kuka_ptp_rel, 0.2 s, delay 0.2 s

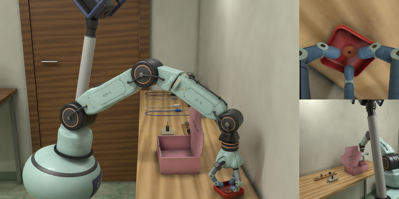R joints 20 41 68 3 59 -139, 566 -219 22, 2 -3 -100, -46 89 -3, 33, tips 0 -25 132, 21 12 133, -21 12 133. Torso joints 162. Base. Camera 394 -1421 681, -9 96 -27, 100 9 0

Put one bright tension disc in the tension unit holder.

PTP_REL {A1 0.04, A2 -0.17, A3 0.12, A4 0.01, A5 0.06, A6 -0.04}
GRIP(32.5)
